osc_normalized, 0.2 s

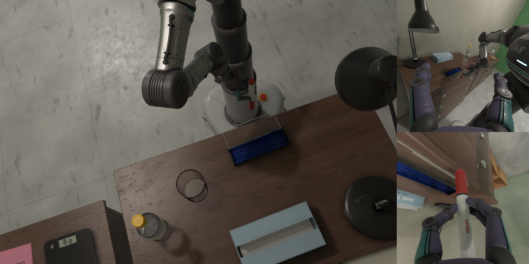R 193 -238 97, 67 -3 -74, -10 99 -14, 9, tips 0 -11 95, 8 9 96, -8 10 96. L 281 103 351, -5 -99 -9, -98 3 19, 83, tips 0 50 96, 8 -49 97, -8 -49 97. Camera 446 -665 1114, -31 24 -92, 87 47 -17

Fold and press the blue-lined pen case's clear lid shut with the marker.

[-0.053, -0.015, -0.011, -0.153, -0.050, 0.169, 1.00, 0.000, 0.000, 0.000, 0.000, 0.000, 0.000, 0.000, 0.000, 0.000, 0.000, 0.000, 0.000, 0.000, 0.000, 0.000, -1.00, 0.000, 0.000, 0.000, 0.000, 0.000, 0.000, 0.000, 0.000, 0.000]
